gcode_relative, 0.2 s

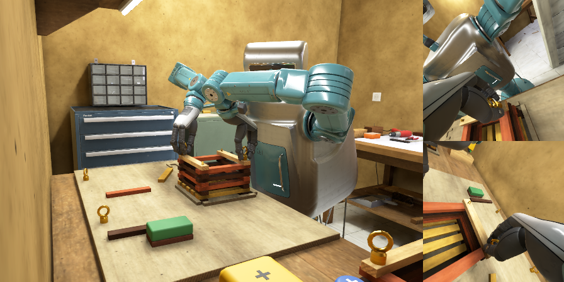R 508 12 138, 1 0 -100, 87 49 1, 4, tips 21 39 123, 21 56 124, 3 59 126. L 377 147 140, 0 0 -100, 95 32 0, 18, tips 15 -30 125, 21 -63 126, 4 -62 125. Base. Camera 878 891 338, -46 -87 -18, -89 46 1

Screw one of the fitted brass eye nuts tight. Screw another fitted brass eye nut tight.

T1 G91 G1 X0.0 Y0.0 Z0.0 A0.0 B0.0 C0.0 S0.0
T2 G91 G1 X-0.4 Y-0.1 Z-0.3 A0.3 B0.1 C3.3 S8.1
T2 M100 (thumb) 0.0 -4.9 0.5
T2 M100 (index) 0.5 4.9 0.5
T2 M100 (middle) 0.0 0.4 0.5
